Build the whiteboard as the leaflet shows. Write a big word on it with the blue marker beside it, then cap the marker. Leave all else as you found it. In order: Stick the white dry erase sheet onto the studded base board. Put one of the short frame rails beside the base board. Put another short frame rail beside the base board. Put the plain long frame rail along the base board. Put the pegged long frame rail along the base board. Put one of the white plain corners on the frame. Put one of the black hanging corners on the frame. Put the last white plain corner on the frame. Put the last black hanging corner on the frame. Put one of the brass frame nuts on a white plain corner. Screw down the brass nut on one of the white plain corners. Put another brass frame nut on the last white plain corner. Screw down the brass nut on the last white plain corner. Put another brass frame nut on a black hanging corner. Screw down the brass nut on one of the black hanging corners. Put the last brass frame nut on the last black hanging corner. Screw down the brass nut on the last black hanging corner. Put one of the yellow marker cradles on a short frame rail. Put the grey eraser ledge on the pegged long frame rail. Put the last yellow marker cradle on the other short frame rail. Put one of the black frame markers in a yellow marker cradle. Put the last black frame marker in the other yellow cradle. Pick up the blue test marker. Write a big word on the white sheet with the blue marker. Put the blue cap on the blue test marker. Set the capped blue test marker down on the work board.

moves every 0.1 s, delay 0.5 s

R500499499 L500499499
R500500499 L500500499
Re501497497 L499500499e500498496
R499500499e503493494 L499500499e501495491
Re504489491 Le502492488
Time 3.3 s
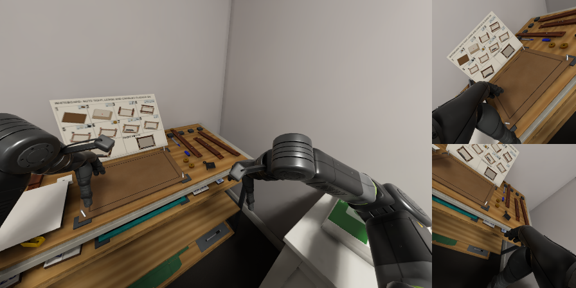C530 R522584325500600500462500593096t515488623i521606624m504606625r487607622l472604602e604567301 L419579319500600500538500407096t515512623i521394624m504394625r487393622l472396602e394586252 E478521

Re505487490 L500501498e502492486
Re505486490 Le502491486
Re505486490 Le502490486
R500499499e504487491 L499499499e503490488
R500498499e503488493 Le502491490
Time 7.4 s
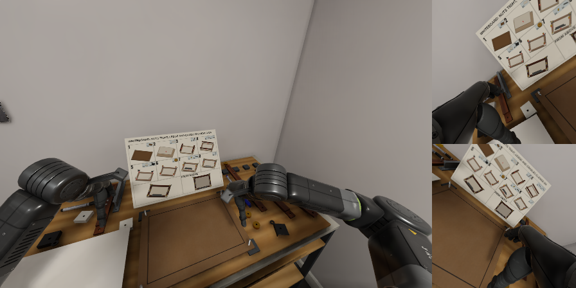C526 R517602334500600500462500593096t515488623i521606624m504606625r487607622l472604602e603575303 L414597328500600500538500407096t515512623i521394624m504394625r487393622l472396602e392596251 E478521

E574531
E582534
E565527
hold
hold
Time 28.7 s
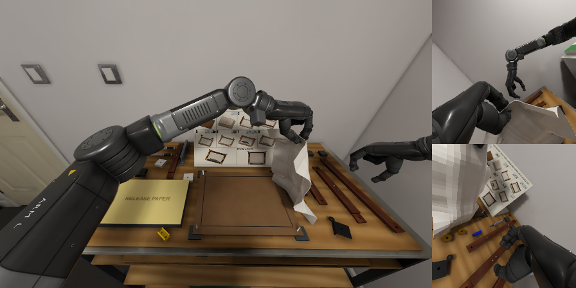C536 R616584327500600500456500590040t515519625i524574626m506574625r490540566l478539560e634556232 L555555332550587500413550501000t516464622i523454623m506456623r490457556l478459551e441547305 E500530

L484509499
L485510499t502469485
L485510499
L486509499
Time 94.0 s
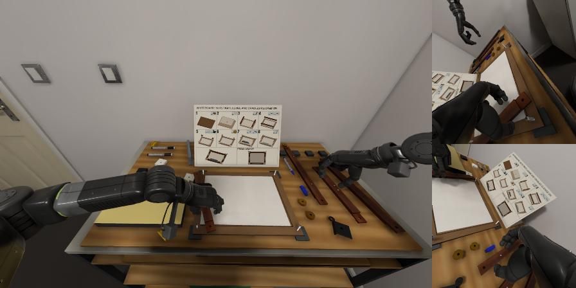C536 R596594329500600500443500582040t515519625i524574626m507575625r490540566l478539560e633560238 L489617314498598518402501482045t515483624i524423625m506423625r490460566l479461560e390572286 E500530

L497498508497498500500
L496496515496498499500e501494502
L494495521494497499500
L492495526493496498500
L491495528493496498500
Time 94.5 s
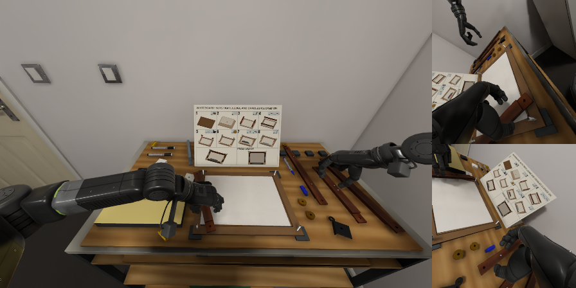C536 R596594329500600500443500582040t515519625i524574626m507575625r490540566l478539560e633560238 L489615315498598518402501482045t515483624i523423625m506423625r490460566l479461560e390571286 E500530

L492495526493496499500
L493496522494496499500
L495499515496497499500
L496501508
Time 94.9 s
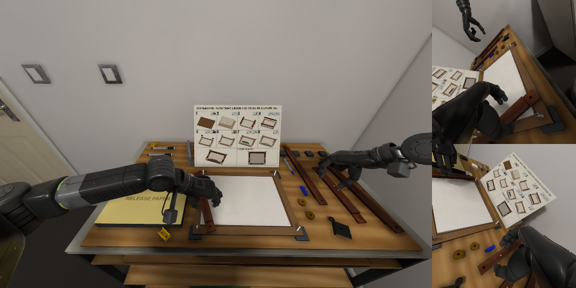C536 R596594330500600500443500582040t515519625i524574626m507575625r490540566l478539560e633560238 L487614322498599511402501478045t515483624i523423625m506423625r490460566l479461560e391569287 E500530

L498501503499500500500
L499501500
hold
L499500499
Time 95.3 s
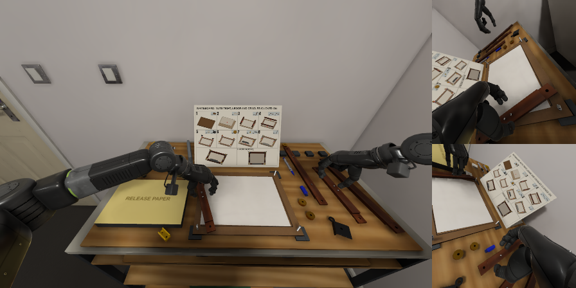C536 R596594329500600500443500582040t515519625i524574626m507575625r490540566l478539560e633560238 L485613331500600501404500472045t515483624i523423625m506423625r490460566l479461560e393569289 E500530

hold
hold
L498502499
L498505499500499500500
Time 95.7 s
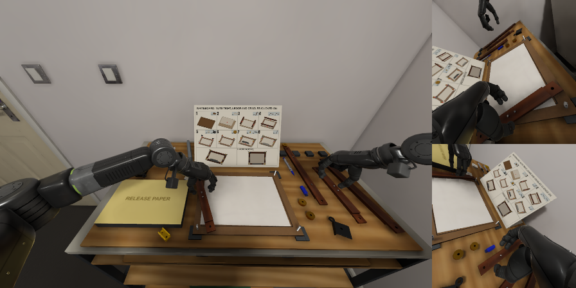C536 R596594329500600500443500582040t515519625i524574626m507575625r490540566l478539560e633560238 L484614333500600499404500472045t515483624i523423625m506423625r490460566l479461560e394569289 E500530

L498510499
L498512499
L498512499
L499509499
L499506499
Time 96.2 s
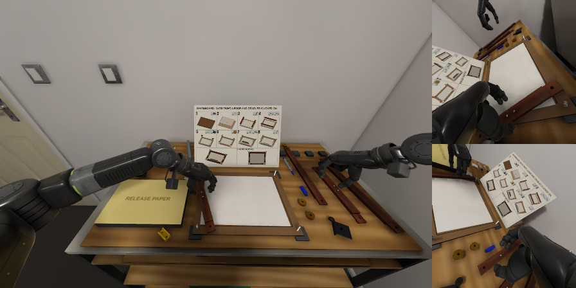C536 R596594329500600500443500582040t515519625i524574626m507575625r490540566l478539560e633560238 L484615333500600500404500472045t515483624i523423625m506423625r490460566l479461560e393570289 E500530

L499504499
L499502499
hold
hold
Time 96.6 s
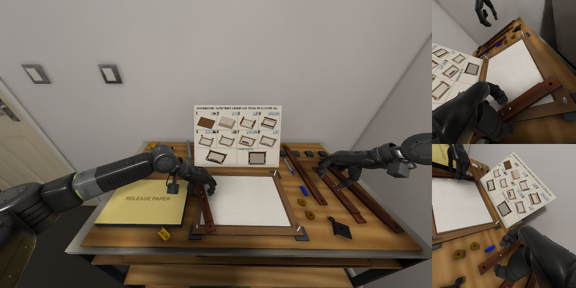C536 R596594329500600500443500582040t515519625i524574626m507575625r490540566l478539560e633560238 L484620333500600499404500471045t515483624i523423625m506423625r490460566l479461560e393572288 E500530

Lt500495500i500505500m500505500
Lt500489500i500510500m500511500
Lt500495500i500501500m500502500
Lt501483497i500507499m500507498r500500498l500500498
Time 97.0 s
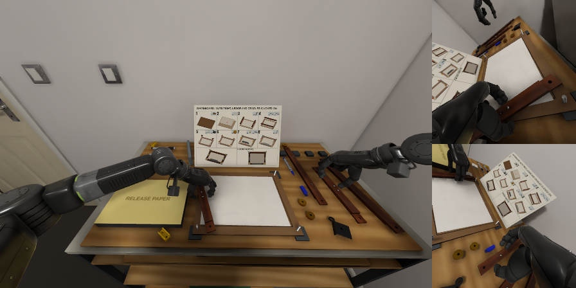C536 R596594329500600500443500582040t515519625i524574626m507575625r490540566l478539560e633560238 L484621333500600500404500471045t515483624i523423625m506423625r490460566l479461560e393573288 E500530

Lt503469489i499515496m499514494r500500497l501500497
Lt504461483i498521494m499520492
Lt504465484i498520494r500500497l501499497
Lt504464483i497521494m499520492r500500497
Ll500500498
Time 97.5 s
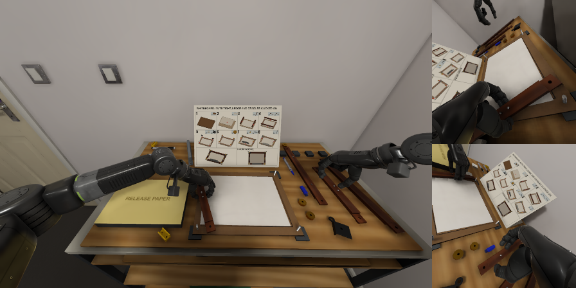C536 R596594329500600500443500582040t515519625i524574626m507575625r490540566l478539560e633560238 L484621333500600499404500471031t515476624i523429625m506430625r490460566l479461560e393573288 E500530

Lt503467485i498519494m500519493r500500497l500500498
Lt503471488i499516495m500515494l500500498
Lt502476491i499513496m500513495r500499497l500499498
Lt501481494i499510497m499510496l500499498
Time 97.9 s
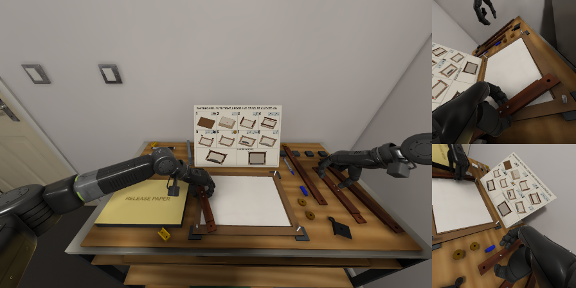C536 R596594329500600500443500582040t515519625i524574626m507575625r490540566l478539560e633560238 L484622333500600499404500471024t516470623i524431625m506432624r490460562l479460555e393573288 E500530

Lt501485495i499509498m500509497
Lt500487497i499507499m500507498r499499498
L499496499t500488497l500499499
L499491499t501483495i499508498m500508497r499499499
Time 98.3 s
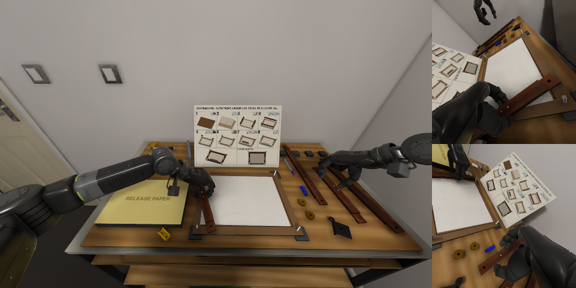C536 R596594329500600500443500582040t515519625i524574626m507575625r490540566l478539560e633560238 L484621333500600499404500471024t516471623i524432625m506432625r491460559l479460553e393573288 E500530

L499484499t501482494i499509497m500509497r500498499e499490502
L499479499t501480494i499510497m500511497e498487502
L499479500501502500500t502478493i499511497m499512496
L499482499500506499500t502475491i499513496m499514495
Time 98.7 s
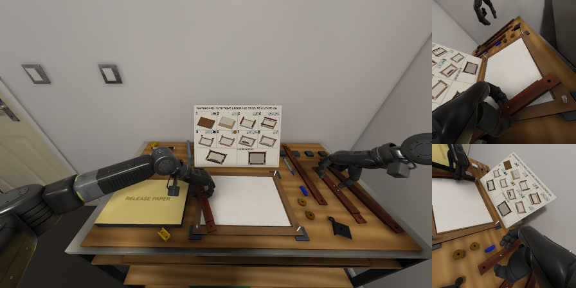C536 R596594329500600500443500582040t515519625i524574626m507575625r490540566l478539560e633560238 L484621333500600499404500471025t515472624i523432625m506432625r490458557l479459552e393573288 E500530

L498488500500509499500i499513497m499513495
L497493500500511499500t502476492i499512497
L496496499500513500500
L496497499500514500500t502478493i499511497m500512496
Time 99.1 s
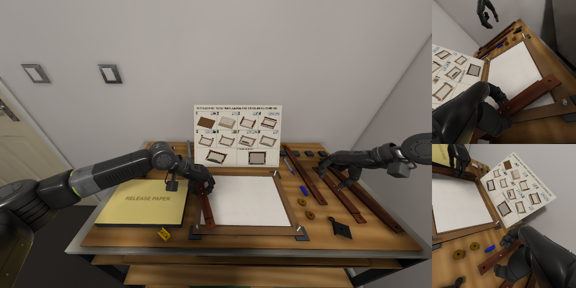C536 R596594329500600500443500582040t515519625i524574626m507575625r490540566l478539560e633560238 L483615333500600500404500472025t515472624i523432625m507432625r490457556l478458551e393570288 E500530

L497498499500512499500t502480494i499510497m500510496
L497500499500510499500t501482495i499509498m500509497
L497502499500507500500t501484495i499508498
L498504500i499507498m500508497
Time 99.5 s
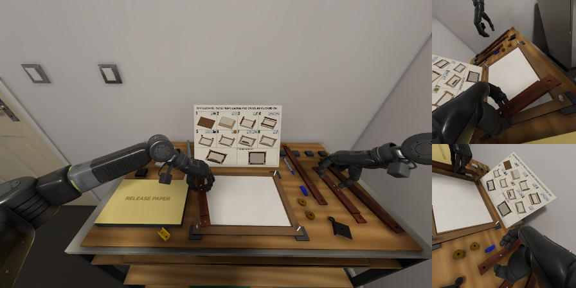C536 R596594329500600500443500582040t515519625i524574626m507575625r490540566l478539560e633560238 L483611333501600500401501485024t515472624i524432625m506433625r490457556l478458551e394568289 E500530

L499504499500501500500t501485496
L499503499t501483495
Lt502481495i499509498m499510497
Lt502480494
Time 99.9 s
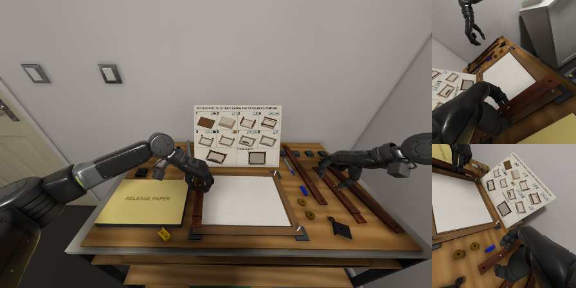C536 R596594329500600500443500582040t515519625i524574626m507575625r490540566l478539560e633560238 L482611333502600500400502501025t515472624i524433625m506433625r490457556l478458551e395569290 E500530

Lt502479494
Lt502481494m500510496
Lt501482495
Lt501484496i499508498m500509497
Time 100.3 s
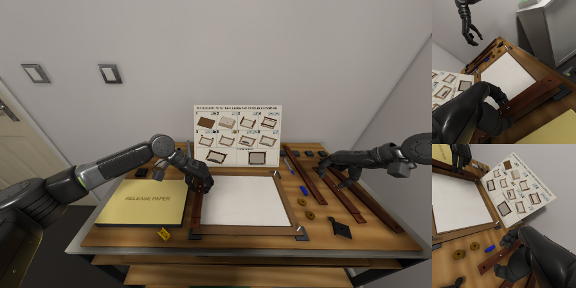C536 R596594329500600500443500582040t515519625i524574626m507575625r490540566l478539560e633560238 L482613333501600500400501503025t515472624i524432625m507432625r490457556l478458551e396570290 E500530

L500499499t501485496
L500501499m499508497
L500503499501499500500t501486496i499507498
L500505499m499507497
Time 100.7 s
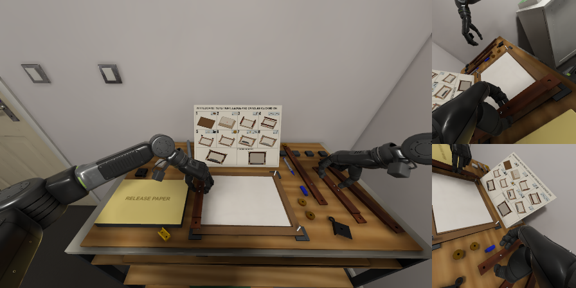C536 R596594329500600500443500582040t515519625i524574626m507575625r490540566l478539560e633560238 L482613333501600500400501503025t516472624i524432625m506432625r490457556l478458551e396570290 E500530

L499505499i499506499m500507498
L499504499t501485496i499507499
L499503499t501483495i499508498m500508497
hold
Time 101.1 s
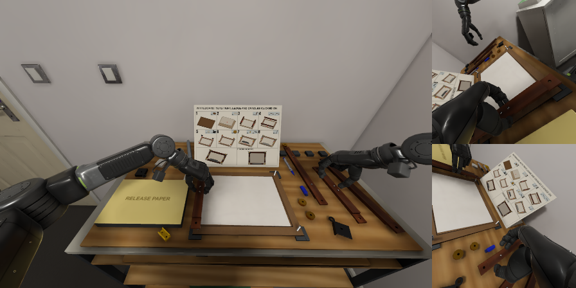C536 R596594329500600500443500582040t515519625i524574626m507575625r490540566l478539560e633560238 L482613333501600500400501503025t516473624i524432625m506433625r490457556l478458551e396571290 E500530

L499500499t501485496i499507498
Lt501486496m500507497
hold
Lt501484495
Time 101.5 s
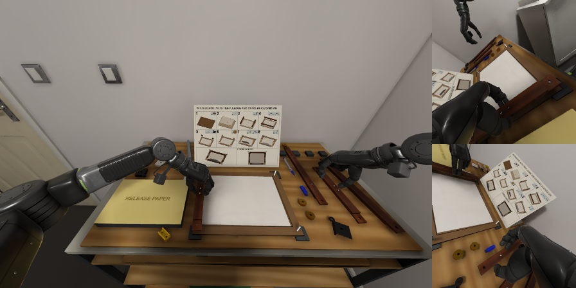C536 R596594329500600500443500582040t515519625i524574626m507575625r490540566l478539560e633560238 L482616333501600500400501502025t516472624i523432626m506432625r490457556l478458551e396572290 E500530

Lt501483495i500508498m499508497
L499502499t501482495
L499505499t501481494i499509497m499510497
L499509499
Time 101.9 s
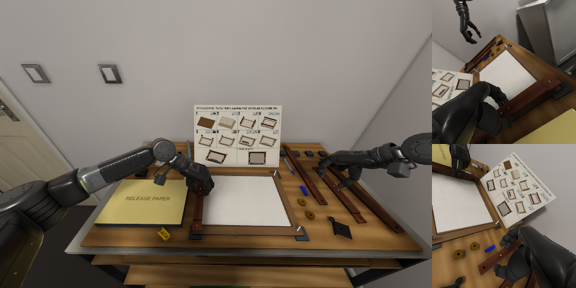C536 R596594329500600500443500582040t515519625i524574626m507575625r490540566l478539560e633560238 L482616333501600500400501502025t516473624i523432625m507433625r490457556l478458551e396572290 E500530

L499510499500501500500i499509498
L499508500t502480494
L499505500t502479493i499510497m500511496
Li499510497
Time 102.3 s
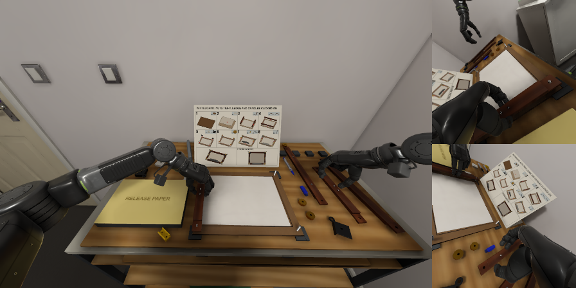C536 R596594329500600500443500582040t515519625i524574626m507575625r490540566l478539560e633560238 L482617333501600500400501502025t516472624i524432625m506432625r490457556l478458551e396572290 E500530

Lt501481494m500510496
Li499509498
hold
hold
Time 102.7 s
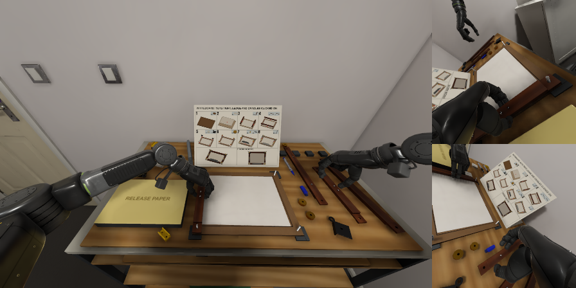C536 R596594329500600500443500582040t515519625i524574626m507575625r490540566l478539560e633560238 L482621333501600500400501503025t516472624i524432625m506432625r490457556l478458551e396574289 E500530

Lt501491498i499505499m500505499
Lt500501500i500501500m500501500
Li500499500m500499500
Lt500501500i500498500m500498500
Lt500501500i500498500m500498500
Lt500502500i500497500m500497500
Lt500506500i500495500m500495500r500502504l501502502
Li500497500m500496500l501503503
Li500498500r500502507l500501504
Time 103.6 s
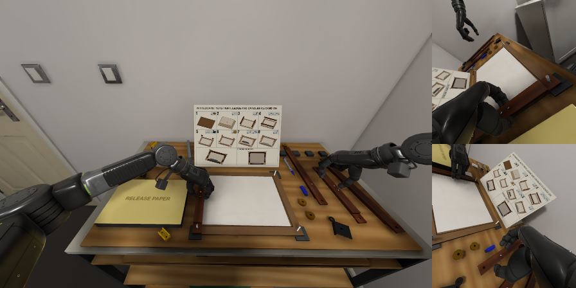C536 R596594329500600500443500582040t515519625i524574626m507575625r490540566l478539560e633560238 L482621333501600500400501503028t516474624i524431626m507432626r490457556l478458551e396575289 E500530

Lt499502500r500500504l500501503
L499495499r500500504
L499488499l500500502e499491502
L499476499r500500502l500500502
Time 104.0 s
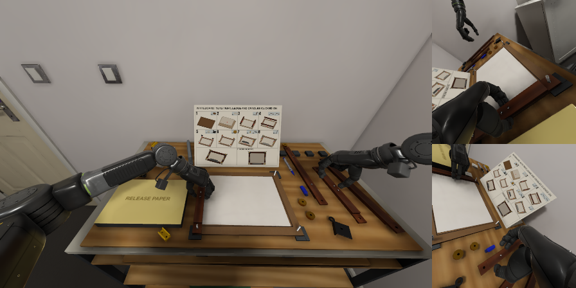C536 R596594329500600500443500582040t515519625i524574626m507575625r490540566l478539560e633560238 L482621333501600500400501503033t516476624i524428626m507428626r490457556l478459551e396575289 E500530

L499463499r500500502
L499458499l500500502
L499463499r500501501
L499475499499500500500r500501501l501500502
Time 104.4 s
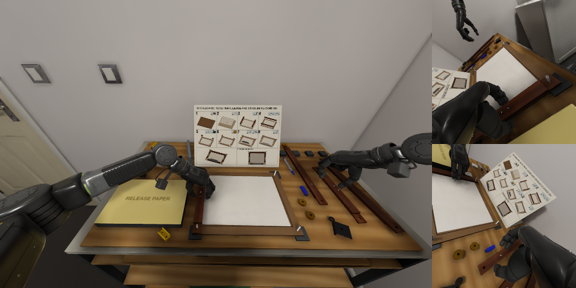C536 R596594329500600500443500582040t515519625i524574626m507575625r490540566l478539560e633560238 L482621333501600500400501503040t515480624i524426626m507426626r490459563l478461556e396574289 E500530

L499487499
hold
hold
B500499501
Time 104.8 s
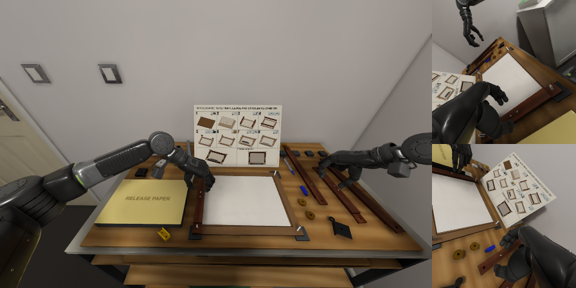C536 R596594329500600500443500582040t515519625i524574626m507575625r490540566l478539560e633560238 L482606333501600501400501503040t515481624i524426626m507426626r490459565l478461558e396567291 E500530

B499492511
B498480528
B497467545
R504501499500500500500 B496459555
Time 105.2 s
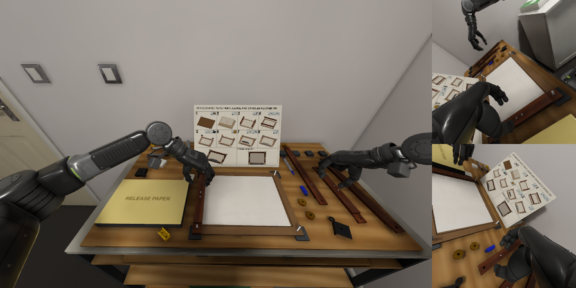C536 R596594329500600500443500582040t515519625i524574626m507575625r490540566l478539560e633560238 L482601333501600500400501503040t515481624i524426626m507426626r490460566l479461560e396565291 E500530

B496457558
B496463550
B497472538
B499487519
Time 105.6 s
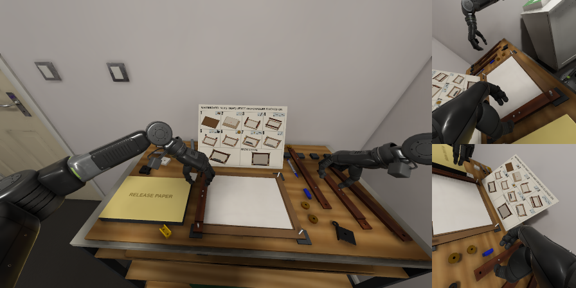C536 R597594329500600500443500582040t515519625i524574626m507575625r490540566l478539560e634560235 L482602333502600500400502503040t515481624i524426626m507426626r490460566l479461560e397565293 E500530

hold
hold
hold
hold
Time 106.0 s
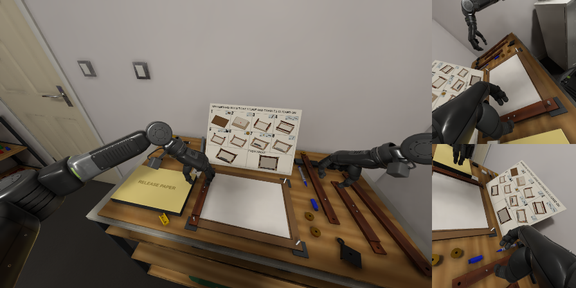C536 R595595330499600500443500582040t515519625i524574626m507575625r490540566l478539560e631560239 L481601333501600500400501503040t515481624i524426626m507426626r490460566l479461560e394565291 E500530

hold
hold
hold
R498498499
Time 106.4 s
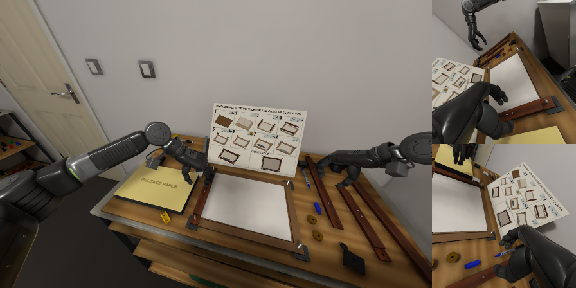C536 R596594329500600500443500582040t515519625i524574626m507575625r490540566l478539560e634560238 L481602333501600499400502503040t515481624i524426626m507426626r490460566l479461560e396565291 E500530

hold
hold
R502501498500498500500t500498500i500502500m500502500 L492498500500498500500
R506503496500495500500 L483498501500495500500
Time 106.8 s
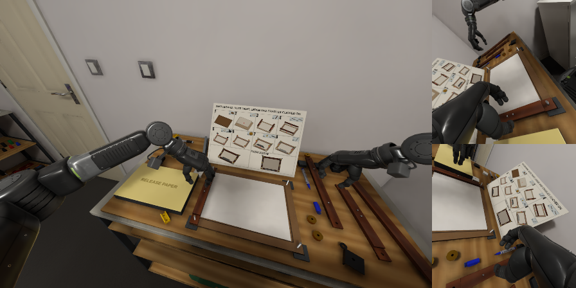C536 R596594329500600500443500582040t515519625i524574626m507575625r490540566l478539560e633560238 L482601333501600500400501503040t515481624i524426626m507426626r490460566l479461560e396565291 E500530

R511506493500490500500 L468497503500490500500
R516509490500486500500 L457497504500486500500
R519512489500484500500 L449496505500484500500
R521513488500483500500 L446496506500483500500e469494470
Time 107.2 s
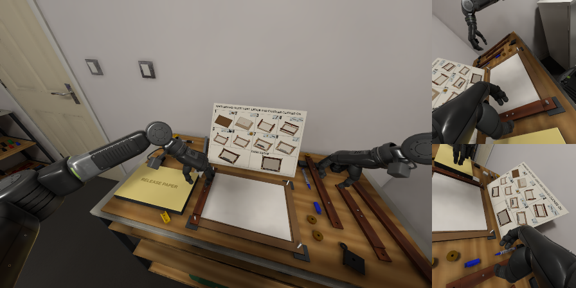C536 R597595329500600500442500582040t515519625i524575626m507575625r490540566l478539560e633560238 L481601333501600500400501502040t515481624i524426626m507426626r490460566l479461560e395565291 E500530

R521513489500482500500 L446496507500483500500e471493469
R522514488500482500500 L445496507500483500500e474492470
R522513488500482500500 L445497506500483501500
R522512488500482499500 L445496506500482501500
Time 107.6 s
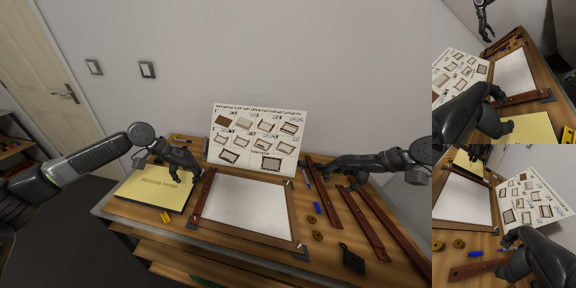C536 R602598326500600500431500572043t515518625i524576626m507576626r490540566l478539560e634559236 L468601335501600500401501487040t515481624i524426626m507426626r490460566l479461560e388565285 E500530

R521509489500482499500 L446495506500482500500
R521509489500482500500 L445496507500482500500
R520511490500484500500 L444496507500483501500
R516513491500487499500 L446496506500483501500
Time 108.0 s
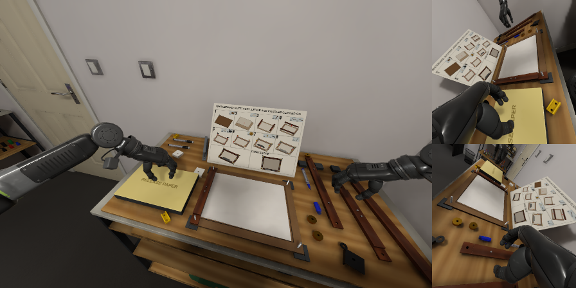C536 R613605321499600500413499550043t515518625i524576626m507577626r490540566l478539560e634560236 L442599338501600500408501460040t515481624i524426626m507426626r490460566l479461560e373562269 E500530

R511514494500491499500 L449496506500484500500
R506512496500495499500 L453497505500485500500
R502508498 L464497504500488501500
R500504499 L475498502500492501500
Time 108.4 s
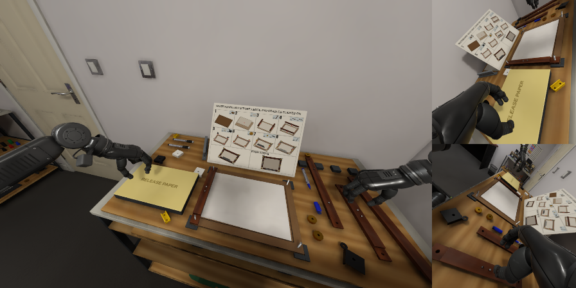C536 R621609318499600500404499529043t515518625i524576626m507577626r490540566l478539560e633562238 L423598341501600500420501440040t515481624i524426626m507426626r490460566l479461560e368561261 E500530

L489499501
L496499500500499500500
hold
hold
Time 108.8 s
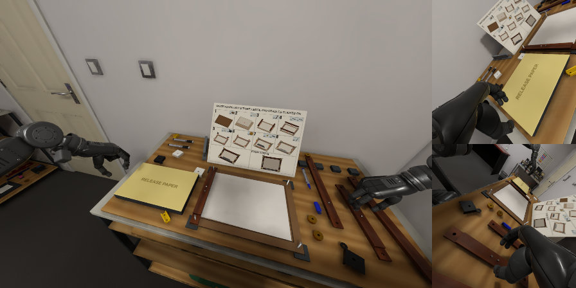C536 R625615315500600501402500518043t515518625i524576626m507577626r490540566l478539560e633565241 L401596343500600500436500423040t515481624i524426626m507426626r490460566l479461560e365559252 E500530

hold
hold
R501499499
hold
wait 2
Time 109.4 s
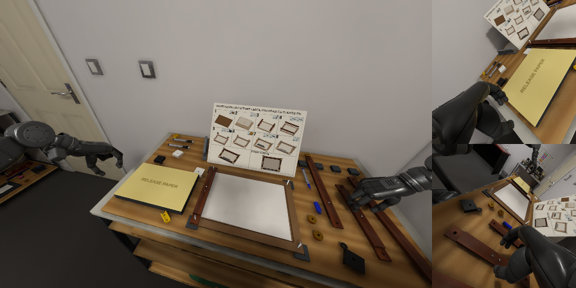C536 R625615315500600500402500518043t515518625i524576626m507577626r490540566l478539560e633565241 L398596344500600500439500421040t515481624i524426626m507426626r490460566l479461560e364559252 E500530

R500502500
R500506499
R501510499499500500500
R501513499
R501513499
R501511499
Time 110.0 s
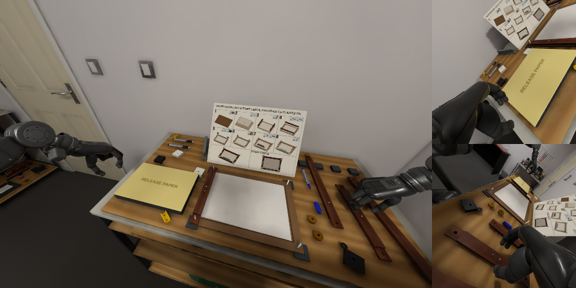C536 R625615315500600500402500518043t515518625i524576626m507577626r490540566l478539560e633565241 L398596344500600500439500421040t515481624i524426626m507426626r490460566l479461560e365559252 E500530

R500507499
R499504499
hold
R500500500
